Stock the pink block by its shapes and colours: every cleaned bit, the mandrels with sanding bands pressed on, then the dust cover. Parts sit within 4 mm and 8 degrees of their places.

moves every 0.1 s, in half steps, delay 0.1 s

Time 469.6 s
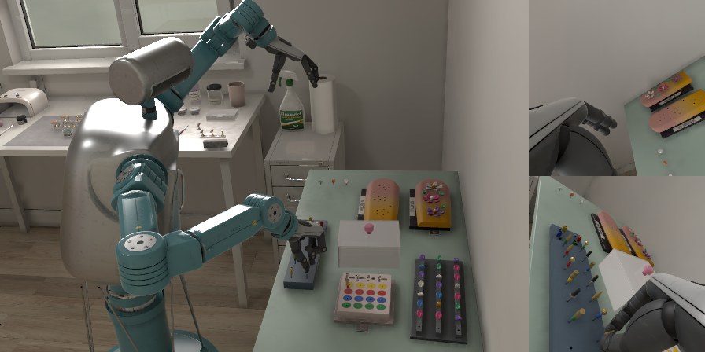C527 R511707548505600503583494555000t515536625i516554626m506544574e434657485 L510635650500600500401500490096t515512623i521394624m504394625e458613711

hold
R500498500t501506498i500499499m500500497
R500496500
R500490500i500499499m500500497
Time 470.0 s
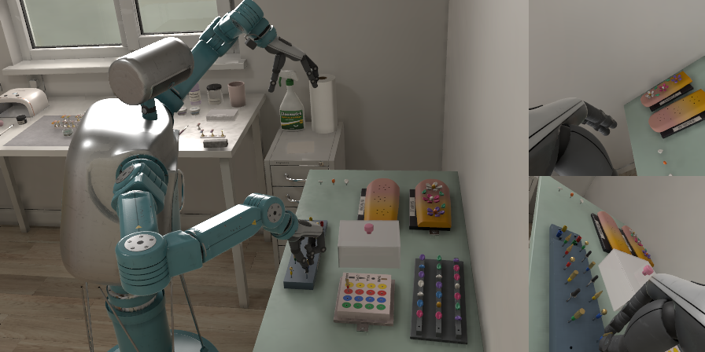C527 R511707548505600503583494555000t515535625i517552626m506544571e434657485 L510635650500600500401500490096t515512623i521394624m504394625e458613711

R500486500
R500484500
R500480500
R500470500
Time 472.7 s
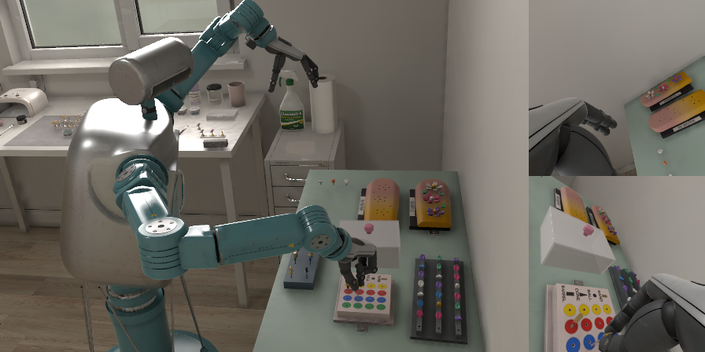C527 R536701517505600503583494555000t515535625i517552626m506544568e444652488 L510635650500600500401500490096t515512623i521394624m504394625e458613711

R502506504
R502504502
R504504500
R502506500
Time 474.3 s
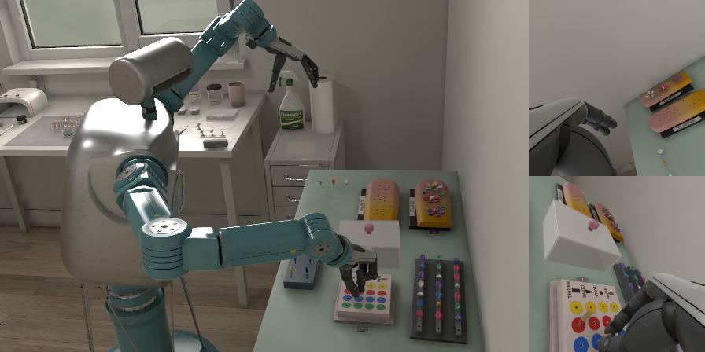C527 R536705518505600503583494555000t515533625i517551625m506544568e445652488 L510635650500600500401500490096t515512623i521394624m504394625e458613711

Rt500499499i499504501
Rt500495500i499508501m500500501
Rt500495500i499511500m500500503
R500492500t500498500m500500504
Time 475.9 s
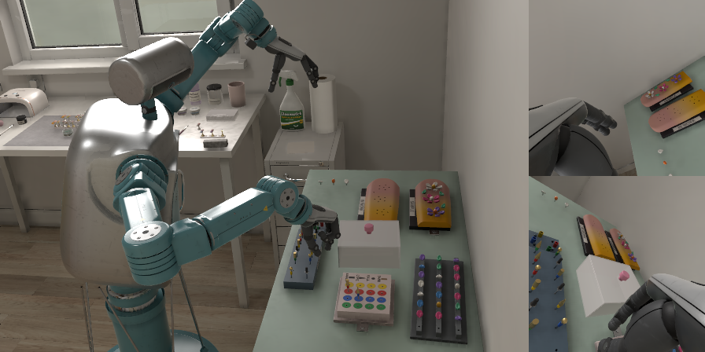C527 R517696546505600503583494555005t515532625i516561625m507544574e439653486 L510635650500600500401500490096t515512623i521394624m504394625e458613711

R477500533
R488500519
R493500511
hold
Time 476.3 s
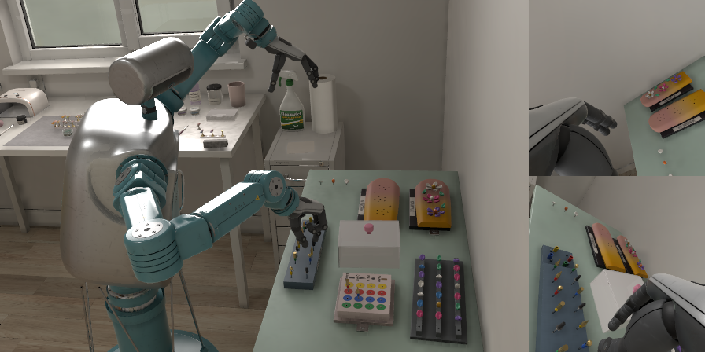C527 R512696554505600503583494555005t515532625i516561625m507544574e440652486 L510635650500600500401500490096t515512623i521394624m504394625e458613711

hold
hold
R500510500
R500522500
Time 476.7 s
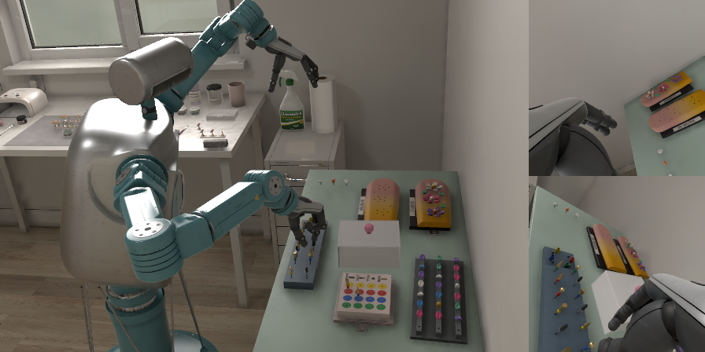C527 R512696555505600503583494555005t515532625i516561625m507544574e440651487 L510635650500600500401500490096t515512623i521394624m504394625e458613711

R500538500
R500548500
R500542500
R500528500t500504500i500497500
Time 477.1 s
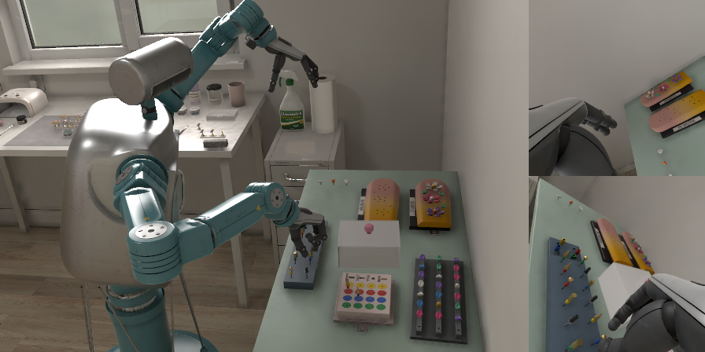C527 R512704555505600503583494555005t515532625i516561625m507544574e440653486 L510635650500600500401500490096t515512623i521394624m504394625e458613711

R500516500t500506500i500495500
Rt500506500i500495500
R500502500t500506500i501494500
Rt500506500i501494500
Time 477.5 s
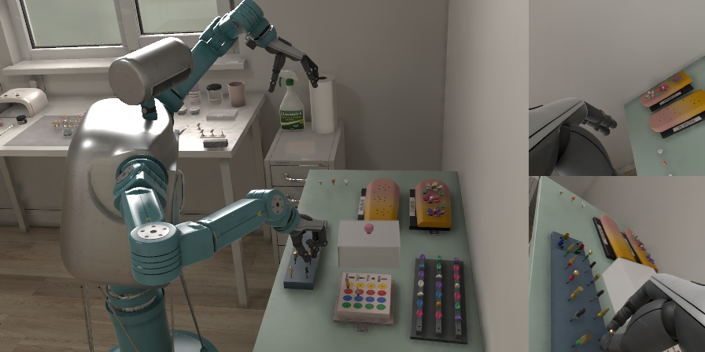C527 R512707555505600503583494555000t515538625i516557626m507544574e440653487 L510635650500600500401500490096t515512623i521394624m504394625e458613711

Rt500502500
Rt501506498i501495498m500500499
Rm500500497
R500498500i500497498
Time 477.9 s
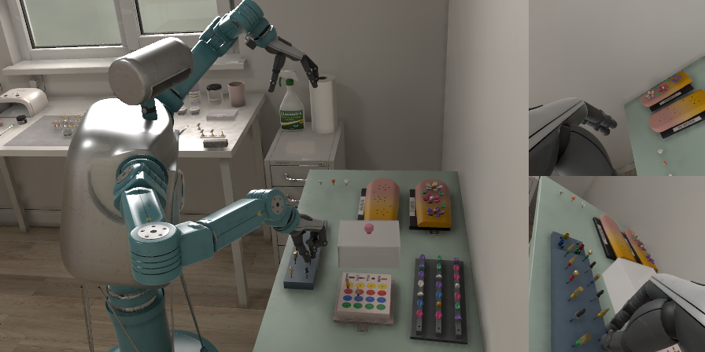C527 R512707555505600503583494555000t515539625i517555626m507544573e440653487 L510635650500600500401500490096t515512623i521394624m504394625e458613711

R500494500m500500497
R502490502
R502486502m500500498
R500484500
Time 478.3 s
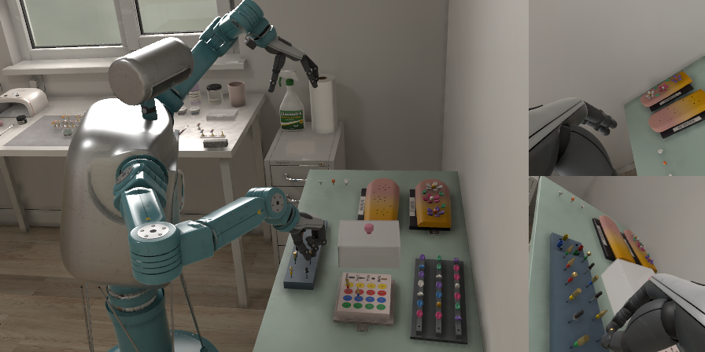C527 R512706555505600503583494555000t515540625i516555626m507544570e440653487 L510635650500600500401500490096t515512623i521394624m504394625e458613711

R500480500
R500468500
R502456498e498498500
R516446478e498498500
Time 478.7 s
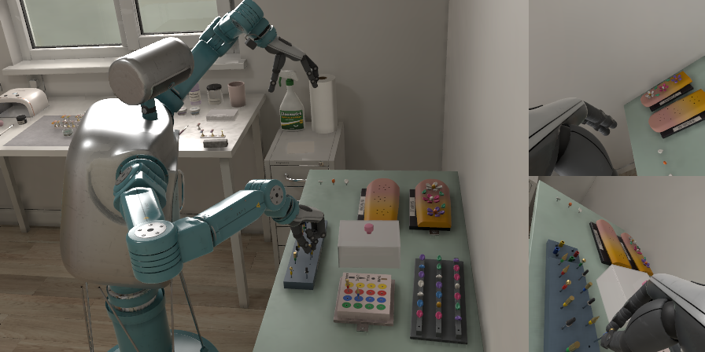C527 R512700555505600503583494555000t515540625i516556626m507544569e440652487 L510635650500600500401500490096t515512623i521394624m504394625e458613711

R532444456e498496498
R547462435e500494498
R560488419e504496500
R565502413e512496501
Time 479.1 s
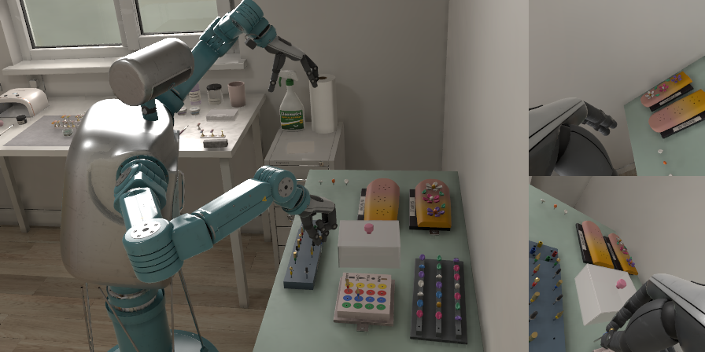C527 R519691544505600504583494555000t515540625i516556626m507544569e440652486 L510635650500600500401500490096t515512623i521394624m504394625e458613711

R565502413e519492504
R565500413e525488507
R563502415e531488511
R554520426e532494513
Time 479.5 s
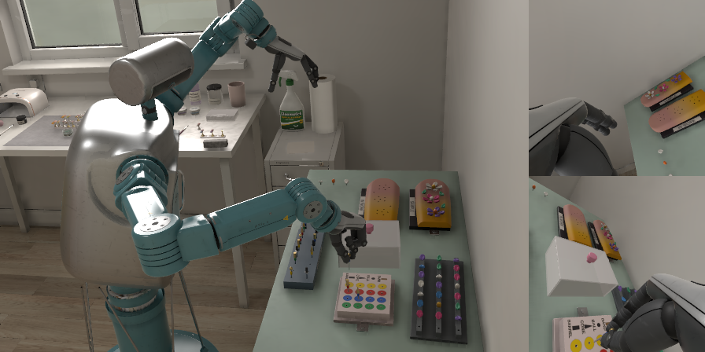C527 R533691525504600504583494555000t515540625i516556626m507544569e443650488 L510635650500600500401500490096t515512623i521394624m504394625e458613711

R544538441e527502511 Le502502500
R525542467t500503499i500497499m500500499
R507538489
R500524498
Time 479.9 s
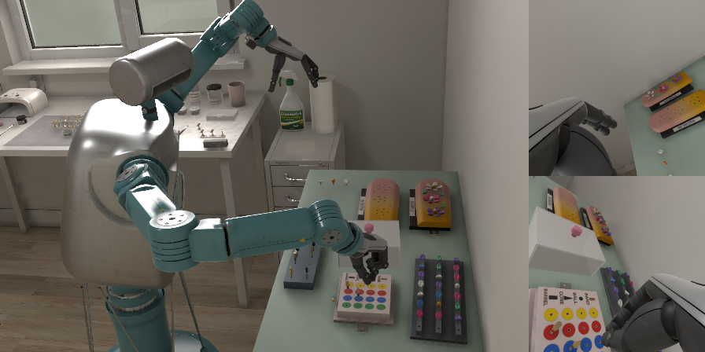C527 R541699515504600504583494555000t515542624i516554625m507544569e449650490 L510635650500600500401500490096t515512623i521394624m504394625e458613711

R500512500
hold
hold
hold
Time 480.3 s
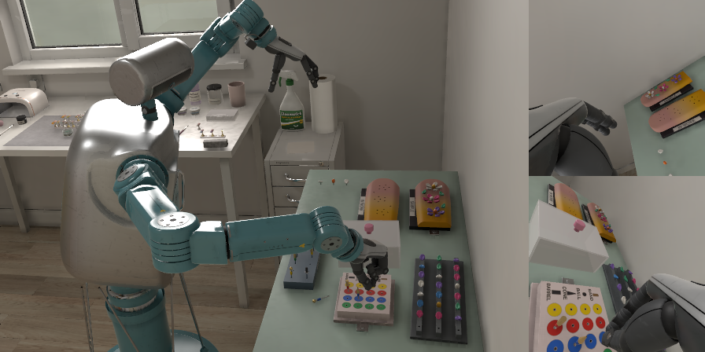C527 R541701515505600503583494555000t515542624i516554625m507544568e449650490 L510635650500600500401500490096t515512623i521394624m504394625e458613711

hold
R500488500t500502499
R500474500t500498500i500501500m500500502
R500450500t500493500i499505500m500500505
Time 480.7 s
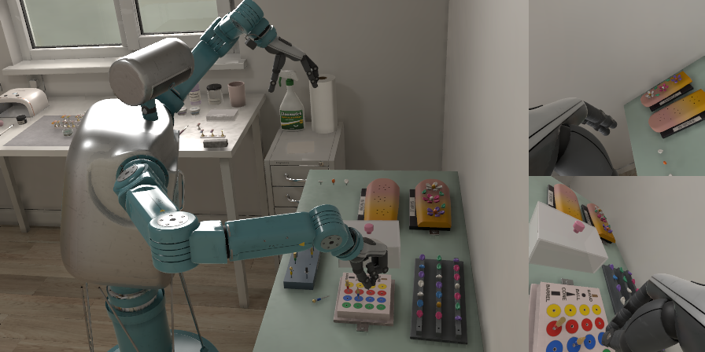C527 R541699515505600503583494555000t515542624i516554625m507544568e449650490 L510635650500600500401500490096t515512623i521394624m504394625e458613711

R500432498t500491500i499507500m500500505
R497416494m500499503
R493406491m500500502
R491408487
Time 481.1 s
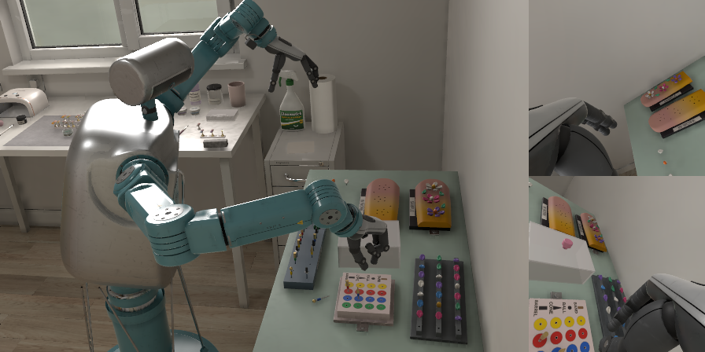C527 R540684514505600503583494555003t515533624i516560625m507543574e449647491 L510635650500600500401500490096t515512623i521394624m504394625e458613711

R488416485
R491436487
R493456491
R497474494
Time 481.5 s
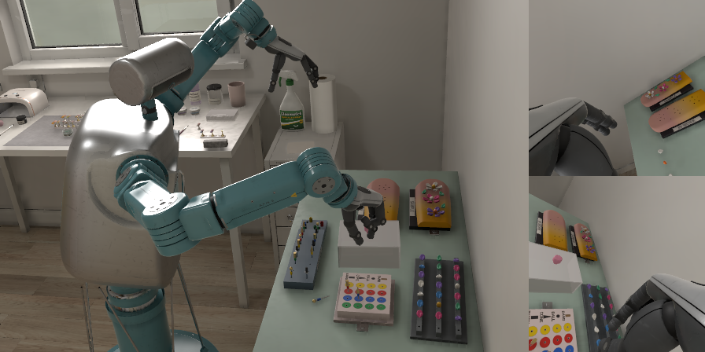C527 R538668512505600504583494555005t515533624i515561625m507544574e449642492 L510635650500600500401500490096t515512623i521394624m504394625e458613711

R500484496
hold
hold
R500500500
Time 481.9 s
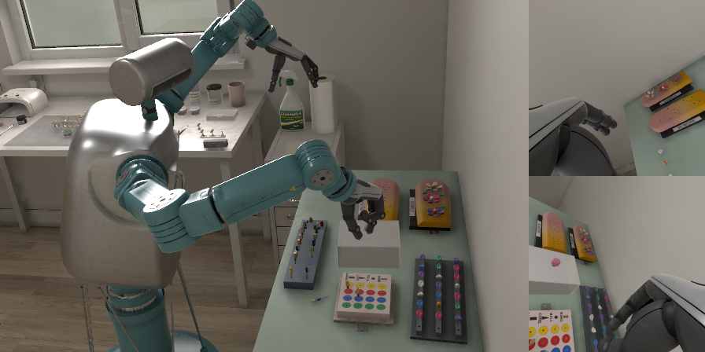C527 R538665511505600503583494555005t515533624i515561625m507544574e450640492 L510635650500600500401500490096t515512623i521394624m504394625e458613711

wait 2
B501492500
B503478500
R501504494500500500500 B505463499
B506452499
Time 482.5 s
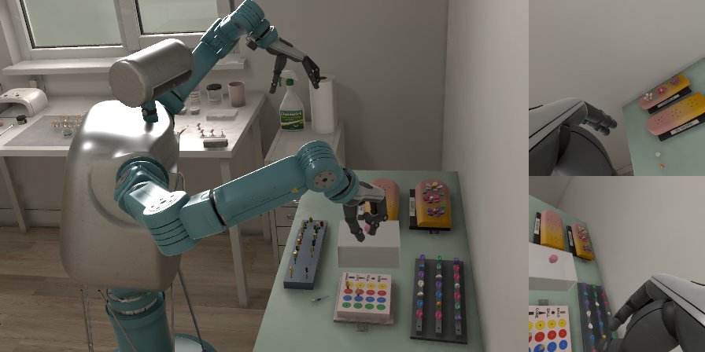C527 R539664505505600503583494555005t515533624i515561625m507544574e451640488 L511635645500600500401500490096t515512623i521394624m504394625e459613707

B507446499
B507445500
R500500500 B507450500
B506460499
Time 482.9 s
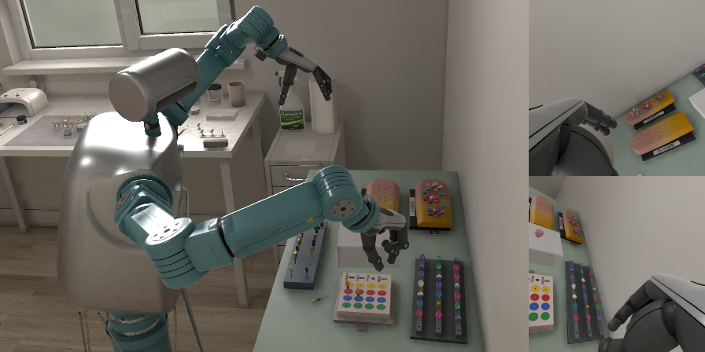C527 R545665481505600503583494555005t515533624i515561625m507544574e456640466 L517635620500600500401500490096t515512623i521394624m504394625e465613684

B504473499
B501488500
hold
hold
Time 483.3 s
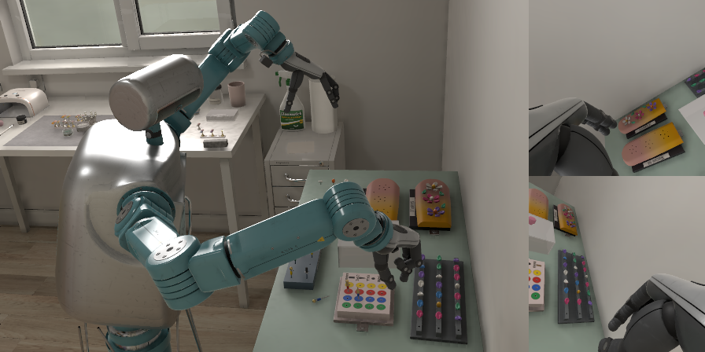C527 R547665471505600503583494555005t515533624i515561625m507544574e459640453 L519635610500600500401500490096t515512623i521394624m504394625e468613671

hold
hold
hold
hold
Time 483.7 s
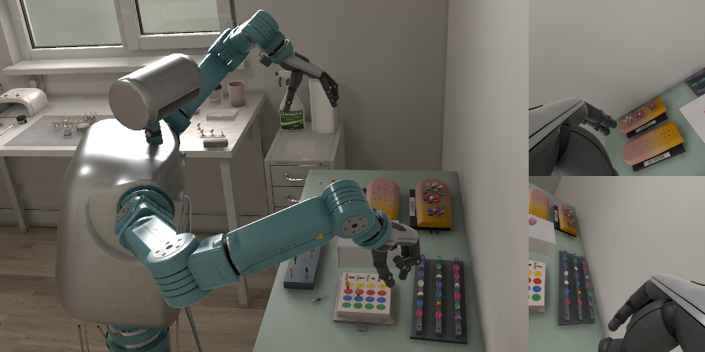C527 R547665472505600503584494555005t515533624i515561625m507544574e458640453 L519635611500600500401500490096t515512623i521394624m504394625e468613672

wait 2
Li499500500m500504500
Li498500500m500524497
Li496500500m501551480
Li495500500m502555456
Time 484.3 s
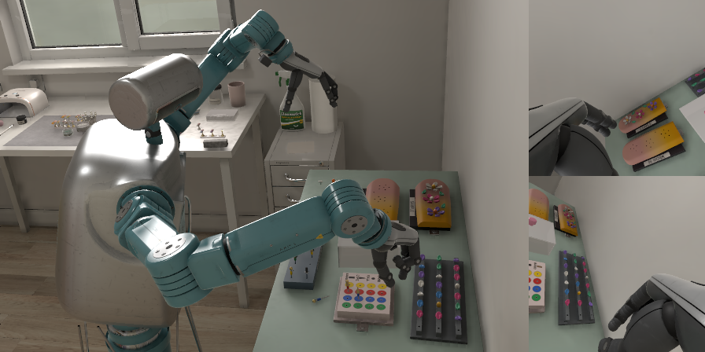C527 R547665472505600503584494555005t515533624i515561625m507544574e459640453 L519635611500600500401500490095t515512623i520394624m504409624e468613672

Lm502536456
Lm501513472
hold
Lm500501495
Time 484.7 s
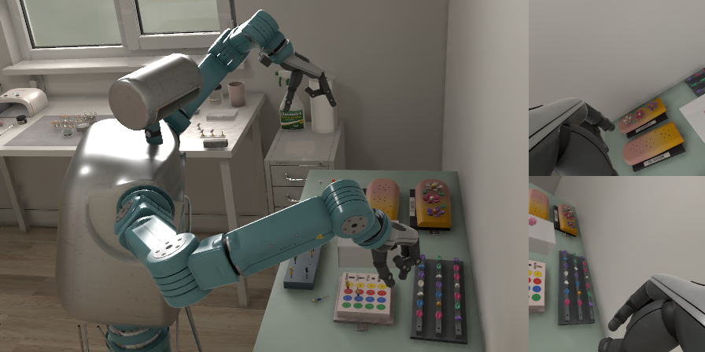C527 R547665472505600503584494555005t515533624i515561625m507544574e459640453 L519635611500600500401500490072t515512623i516396624m506455580e468613672

Lt500499501i500503501m500501496
L500508500500502500500t500493501i500508501
L500522500500506500500t500488502i500513501
L500544500500512500500t500486501
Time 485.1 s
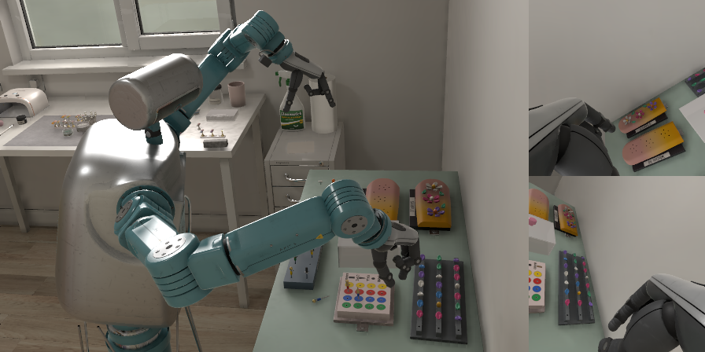C527 R547665472505600503584494555005t515533624i515561625m507544574e459640453 L519635611500600500400500491068t515511623i515400626m506457575e468613672

L500562500500516500500
L500584500500522500500t500495499i500506490
L502598500500526500500t500498497i500510484e508554539
L502606500500526500500t500495493i500510483e508556535
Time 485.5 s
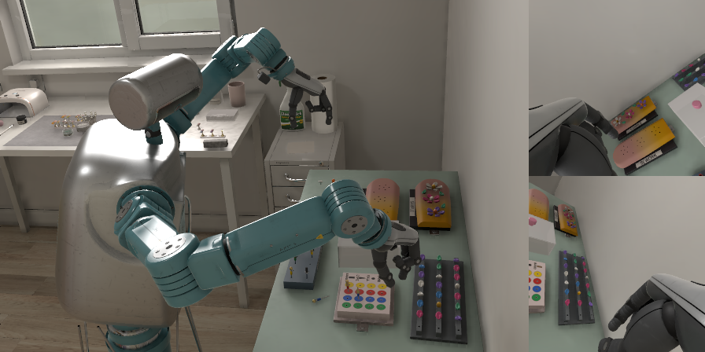C527 R547665471505600503584494555005t515533624i515561625m507544574e459640453 L519651611500600500400500505046t515497625i516415622m506457575e470624680

L500606500500526500500t500489485i501509489e504556536
L500606500498528500500t500490484i501510496
L500606500500528502500t500490488i501510499
L500606500500528500500t501490494i501511500
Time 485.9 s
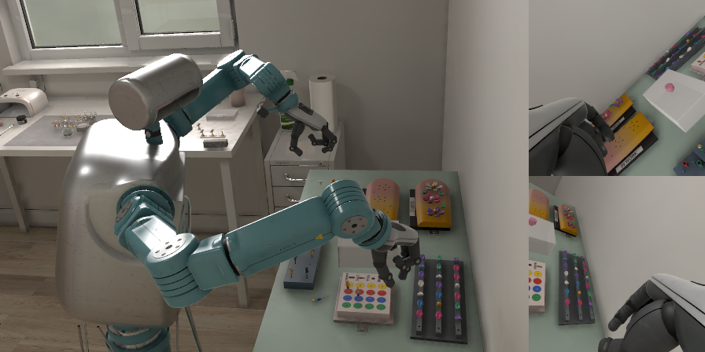C527 R547665471505600503584494555005t515533624i515561625m507544574e459640453 L519671611500600500403500522030t516486612i516426608m506457575e471633685

L500604498500528500500t501490498i500505500
L502594482500528500500t502489499i501504500e509550505
L501576456498528500500i500502500e522536482
L500546426498528500500t501496500i500501500e536518458
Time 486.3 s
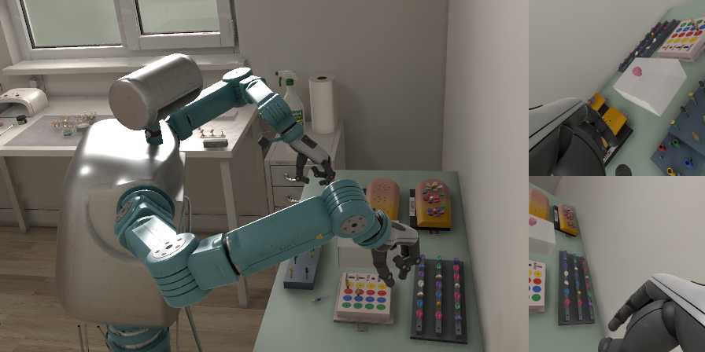C527 R547665472505600503584494555005t515533624i515561625m507544574e459640453 L519693609500600500409500542014t517475606i517435608m506457574e472646689

L502518405500526500500t500501499i501505498m500500499
L501502395500526500500t499503500i500501500m500499500
L501500393500528500500t500498500
L501500393500528500500t500494498i500505498m500500499
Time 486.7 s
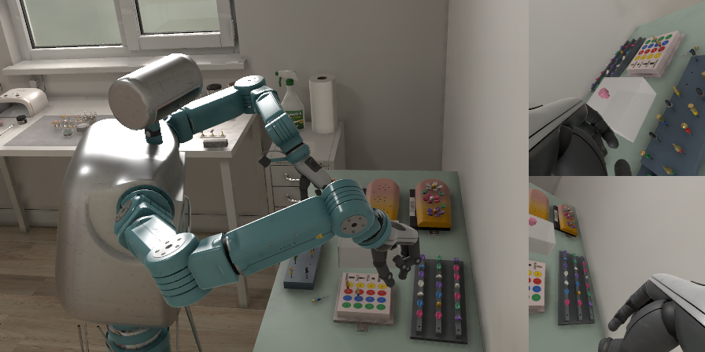C527 R547665471505600503584494555005t515533624i515561625m507544574e458640453 L520699591500600500420500560010t518472606i518438607m506457574e481649676

L501500393498528498500t500500501i500499500m500500501e533500414
L501498393498528498500t500499500
L501498393500526500500t500501501m500500501
L501500393500526500500
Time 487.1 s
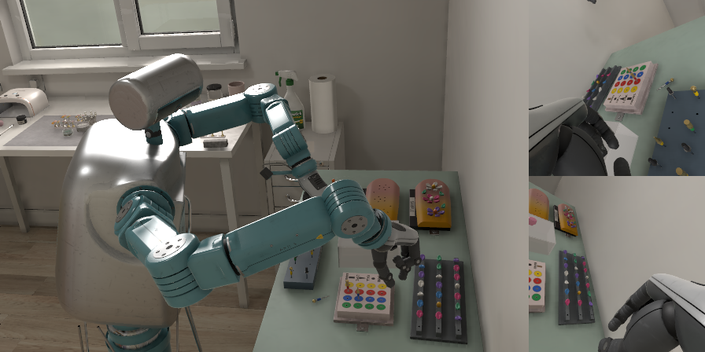C527 R547665472505600503584494555005t515533624i515561625m507544574e459640453 L520699565500600500436500577008t517470606i518437607m506456575e490650652

L501500393498528498500
L501500393498526498500
L501500395500524500500e493508396
L501516411500516500500e488512411
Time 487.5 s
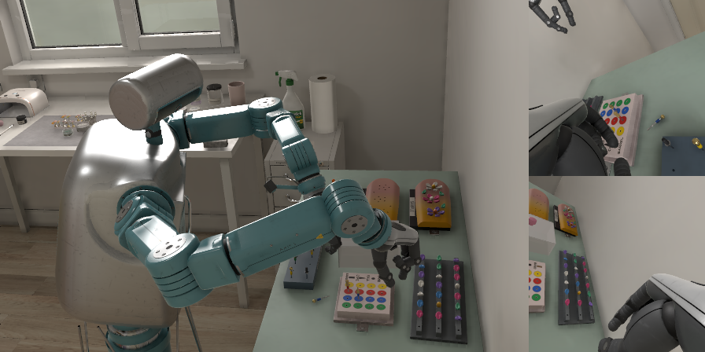C527 R547665472505600503584494555005t515533624i515561625m507544574e459640453 L520699542500600500452499588008t518469606i518436607m506457575e491652630

L501536434e487522435
L502542464498500498500e494524460
L502536486
L500526498
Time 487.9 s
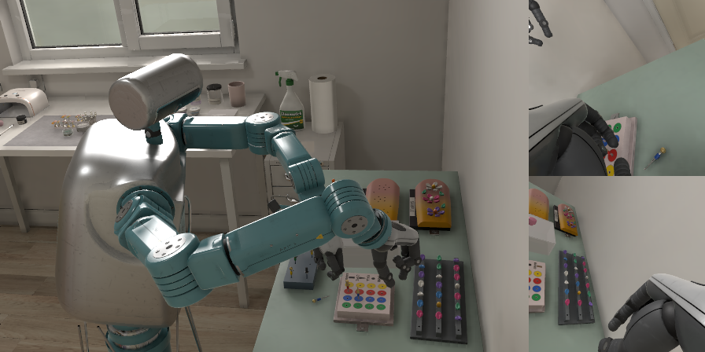C527 R547665471505600503584494555005t515533624i515561625m507544574e459640453 L520706529500600500457499590008t518469606i518436607m506457575e489657620

L500514502
hold
hold
L500500500
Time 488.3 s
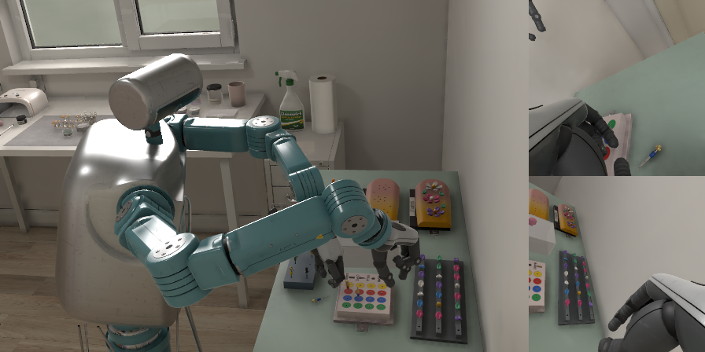C527 R547665472505600503584494555005t515533624i515561625m507544574e459640453 L520708529500600500457500590008t518469606i518436607m506457575e489658621

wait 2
L496508498500512500500
L492520497500526500500
L490528497500532500500
L488530497500534500500
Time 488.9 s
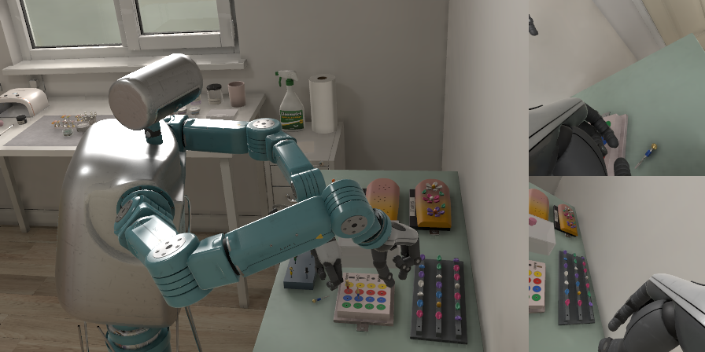C527 R547665472505600503584494555005t515533624i515561625m507544574e459640453 L519710529500600500465500594008t518469606i518436607m506457575e489660620

L490532497500524500500
L494530497500510500500
L496522498
L498512500
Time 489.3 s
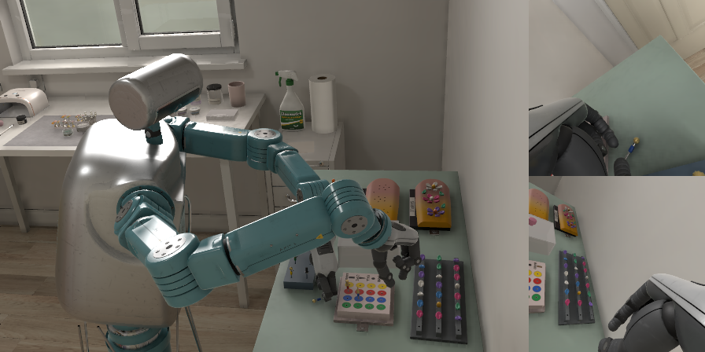C527 R547665472505600503584494555005t515533624i515561625m507544574e459640453 L517717528500600500481500598008t518469606i518436607m506457575e488666619

hold
hold
hold
L500502500
L500504500
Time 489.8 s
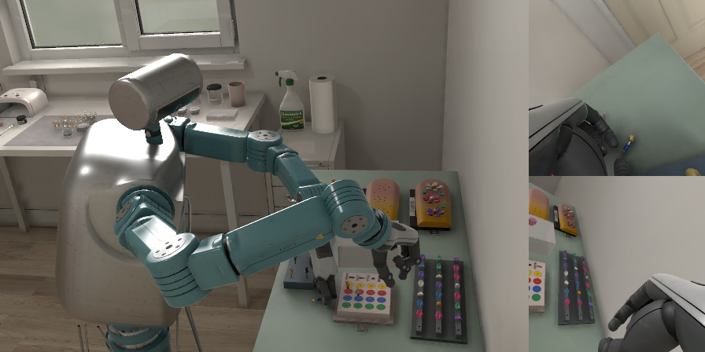C527 R547665472505600503584494555005t515533624i515561625m507544574e459640453 L517719528500600500481500598008t518469606i518436607m506457575e488667619

L500506500
L500508500
L500508500
L500506500
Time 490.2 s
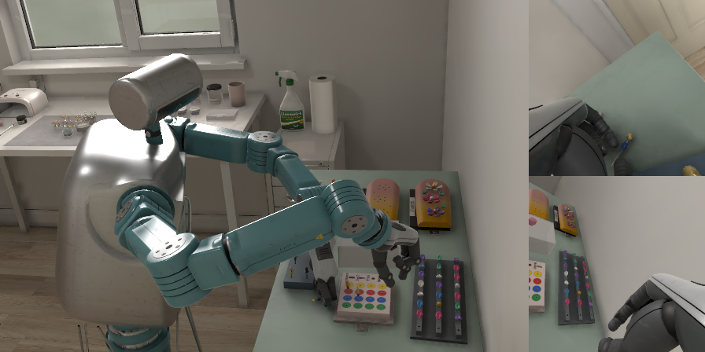C527 R547665472505600503584494555005t515533624i515561625m507544574e459640453 L517720529500600500481500598008t518469606i518436607m506457575e488668619

L500506500
Li500500501
L500500500
Li499500501
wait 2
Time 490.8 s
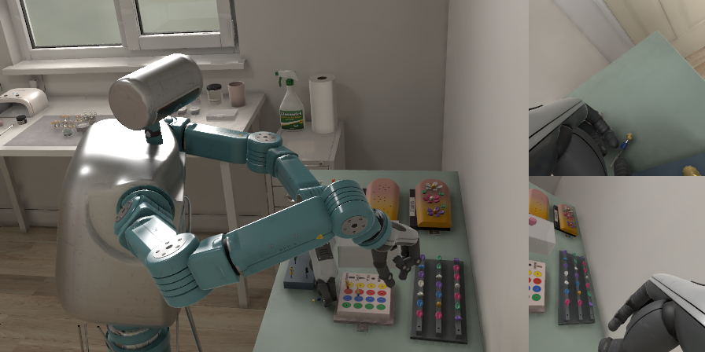C527 R547665472505600503584494555005t515533624i515561625m507544574e458640453 L517720528500600500481500598007t518469606i518437608m506457574e488668619

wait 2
Lt500496500i500504500
L500502502t500495500i500505500
Li501505500
Li500505500
Li500505500
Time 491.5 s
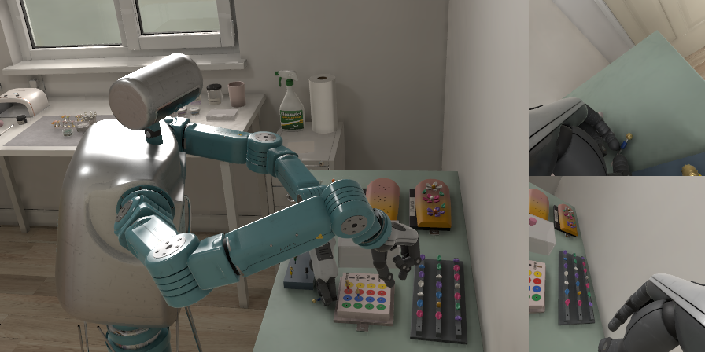C527 R547665472505600503584494555005t515533624i515561625m507544574e458640453 L517720529500600500481500598001t518465606i518441607m506457574e488668619

Lt500499500i500504500
Lt500498500i500504500
Lt500497500i500504500
Lt500497500
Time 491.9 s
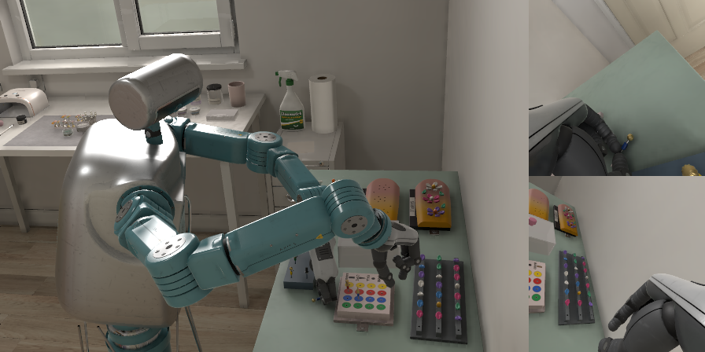C527 R547665472505600503584494555005t515533624i515561625m507544574e459640453 L517720529500600500481500598000t518463606i519446607m506457574e488668619

Lt500496500i500503500
Lt500496500
Lt500500499i500500501
L500502500t500499498i500502498m500500499
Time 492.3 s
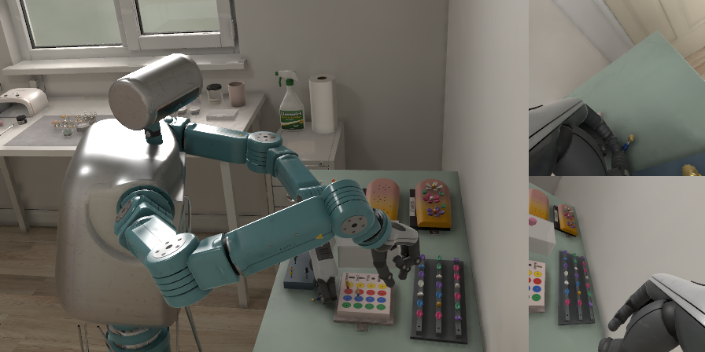C527 R547665472505600503584494555005t515533624i515561625m507544574e459640453 L517720529500600500481500598000t517460607i519448608m506457574e488668619

Lt501498498i501503498m500500497
hold
Lm500500497
Lt500497499i500503499m500500497
